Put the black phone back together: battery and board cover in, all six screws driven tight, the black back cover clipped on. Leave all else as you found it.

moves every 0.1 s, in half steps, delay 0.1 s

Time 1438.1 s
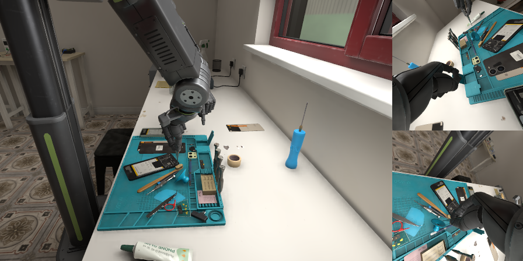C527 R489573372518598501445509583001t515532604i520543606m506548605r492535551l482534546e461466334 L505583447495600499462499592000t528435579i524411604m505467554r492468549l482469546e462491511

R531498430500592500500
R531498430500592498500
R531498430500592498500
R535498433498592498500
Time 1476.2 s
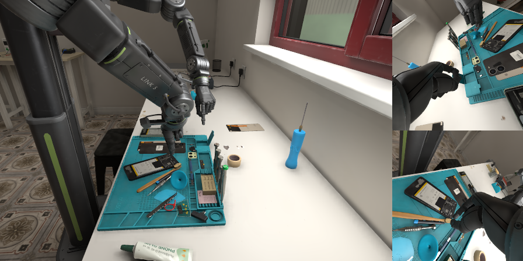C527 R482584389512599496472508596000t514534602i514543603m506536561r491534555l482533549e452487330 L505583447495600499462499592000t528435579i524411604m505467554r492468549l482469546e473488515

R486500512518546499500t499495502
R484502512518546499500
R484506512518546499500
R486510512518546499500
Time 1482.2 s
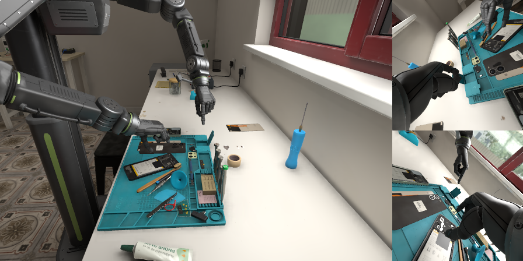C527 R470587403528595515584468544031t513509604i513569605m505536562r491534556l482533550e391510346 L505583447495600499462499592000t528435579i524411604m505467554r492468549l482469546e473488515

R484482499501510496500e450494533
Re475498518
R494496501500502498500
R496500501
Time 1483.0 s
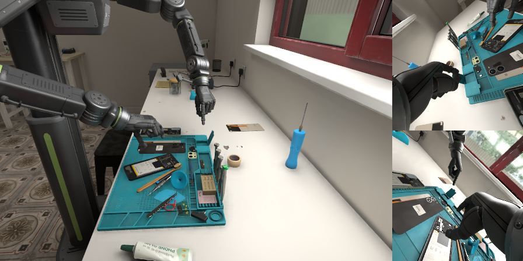C527 R467584403531594514586466539031t512509604i513569605m505536562r491534556l482533550e384510350 L505583447495600499462499592000t528435579i524411604m505467554r492468549l482469546e473488515

Le494516511
Le486536526
L496500501e478552535
L498500502e469566542
Le461578540
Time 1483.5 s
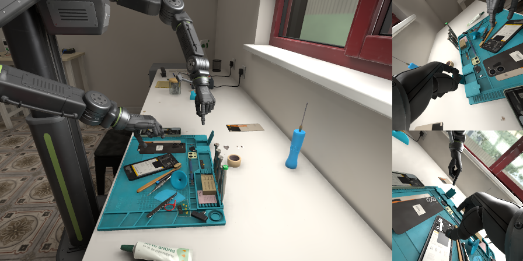C527 R467584403531594514586466539031t512509604i513569605m505536562r491534556l482533550e384510350 L505583446494600499462499592000t528435579i524411604m505467554r492468549l482469546e470494520

Le454586535
Le449588526
L499500504500496498500e455572517
L500500502500490498500
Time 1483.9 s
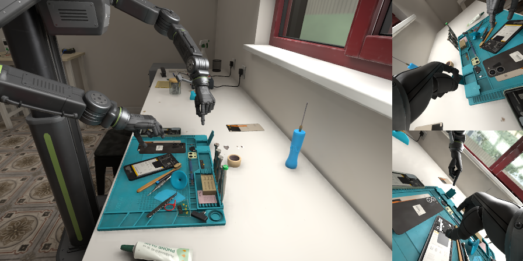C527 R467584403531594514586466539031t512509604i513569605m505536562r491534556l482533550e384510350 L505583446494600499462499592000t528435579i524411604m505467554r492468549l482469546e463508525

L500500498499480496500
L499502492499472496500
L498502486499464494500
L497502483497458493500
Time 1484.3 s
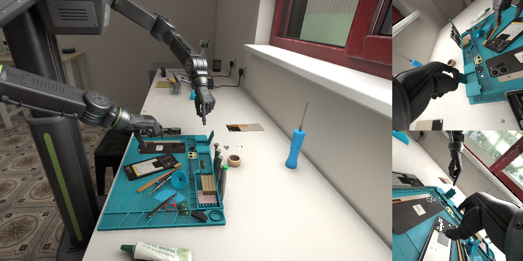C527 R467584403531594514586466539031t512509604i513569605m505536562r491534556l482533550e384510350 L506583446496600498452500588000t528435579i524411604m505467554r492468549l482469546e460512525

L499502484497456493500
L501502484497454493500
L500502486497454493500
L500502486499454492500
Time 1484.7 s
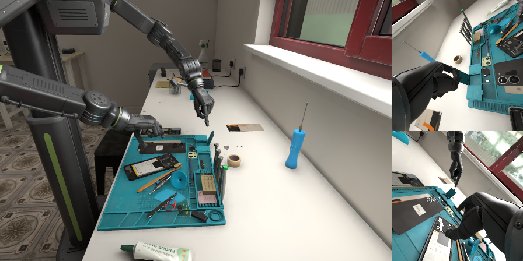C527 R467584403531594514586466539031t512509604i513569605m505536562r491534556l482533550e384510350 L506584443500600497432502574000t528435579i524411604m505467554r492468549l482469546e455519524

L501502484499454492500
L501502484499454492500
L501502484497454491500
L498502486497454491500e472538461
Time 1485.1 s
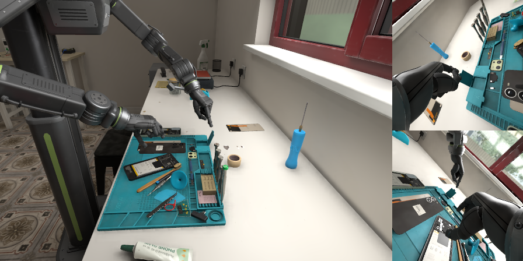C527 R467584403531594514586466539031t512509604i513569605m505536562r491534556l482533550e384510350 L506585440504600496416505554000t528435579i524411604m505467554r492468549l482469546e450527519

L500504486497456491500e476532458
L504506486499460494500
L510516489499470496500
L511528496501482496500
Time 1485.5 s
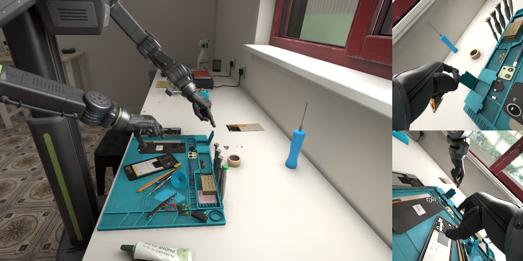C527 R467584403531594514586466539031t512509604i513569605m505536562r491534556l482533550e384510350 L507585438509600497406509532000t528435579i524411604m505467554r492468549l482469546e446531512

L510536500
L506536503
L496528501
L484520499498500498500
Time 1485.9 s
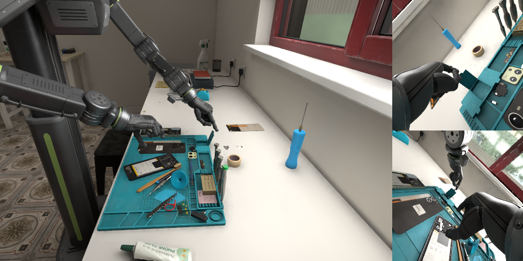C527 R467584403531594514586466539031t512509604i513569605m505536562r491534556l482533550e384510350 L509591437510599497404511527000t528435579i524411604m505467554r492468549l482469546e445533509

L476510500
L470502499499500496500i501497498
L468498499499500496500i501497498
L464498498499500496500i501497498
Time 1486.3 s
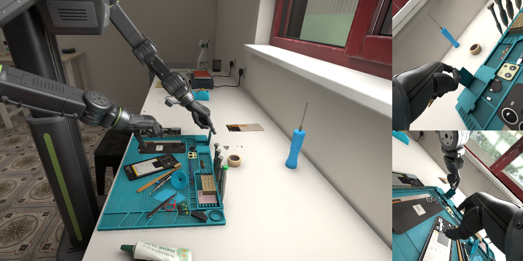C527 R467584403531594514586466539031t512509604i513569605m505536562r491534556l482533550e384510350 L505593437512599497404512527000t528435579i524411604m505467554r492468549l482469546e442535510

L464500498499500496500i500497498
L462504498499500496500i500497498e482510511
L462510498499500496500i500497498
L464514498i500497498
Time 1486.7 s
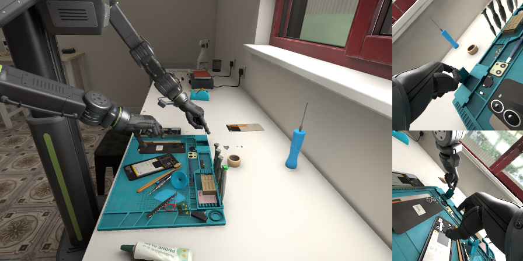C527 R467584403531594514586466539031t512509604i513569605m505536562r491534556l482533550e384510350 L500593437514599496405515527000t528435579i524411604m505467554r492468549l482469546e439537512

L466516499499500496500i501497498
L468520499i501497498
L472522500499500496500i501497498
L474524500499500496500i500497498
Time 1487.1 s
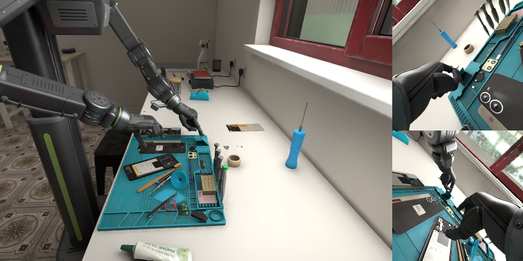C527 R467584403531594514586466539031t512509604i513569605m505536562r491534556l482533550e384510350 L495596436516599495405517527000t528435579i524411604m505467554r492468549l482469546e435539512

L478526501499500496500i500497498
L482524499499500496500i500497498
L488524500499500496500i500497498
L492520501499500496500i501496498
